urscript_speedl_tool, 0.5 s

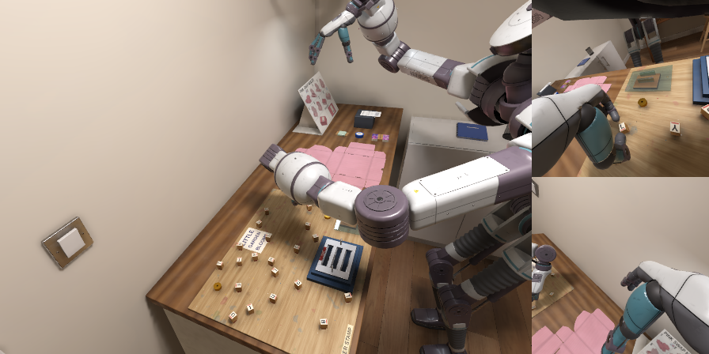R 239 269 1203, 0 100 0, -98 0 18, 119, tips 21 -14 152, 30 130 154, 6 130 155. L 102 734 891, 0 100 -1, -94 -1 -34, 15, tips 24 -34 133, 26 -83 135, 8 -54 93. Base. Camera 1644, -5 56 83, 100 8 0

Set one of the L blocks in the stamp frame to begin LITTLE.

speedl(in_tool([0.000, 0.000, 0.000, 0.00, 0.00, 0.00]), a=5) # right
rq_move(0) # right
set_thumb([0.000, 0.000, 0.000]) # right
set_index([0.000, 0.000, 0.000]) # right
set_middle([0.000, 0.000, 0.000]) # right
speedl(in_tool([0.005, -0.017, 0.017, 0.00, 0.00, -0.01]), a=5) # left
rq_move(232) # left
set_thumb([0.000, -0.006, -0.001]) # left
set_index([0.000, 0.006, -0.001]) # left
set_middle([0.000, 0.000, -0.002]) # left
set_base([0.000, 0.000, 0.000])
